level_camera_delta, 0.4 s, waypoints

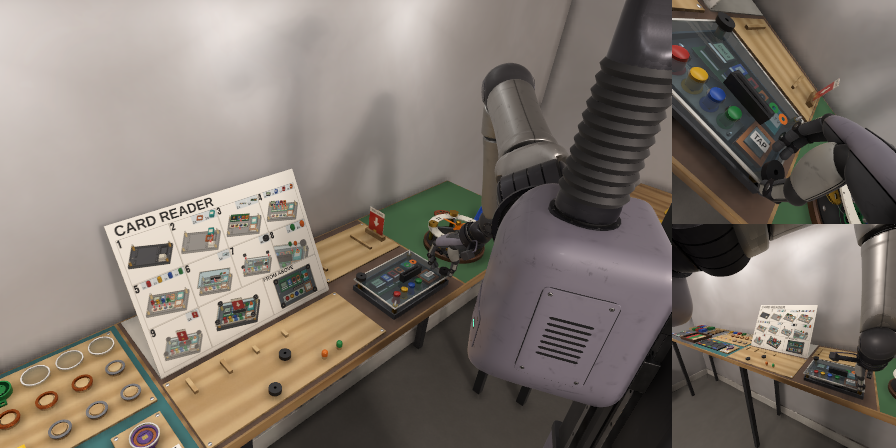R 301 682 930, 0 100 0, -67 0 74, 32, tips 9 15 105, 20 59 105, 5 60 105, -9 34 55. Base. Camera 724, 3 52 85, 100 -6 0

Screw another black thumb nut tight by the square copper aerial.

R509503498500500500496t503504500i500500500m500500500r500500500 B500500500
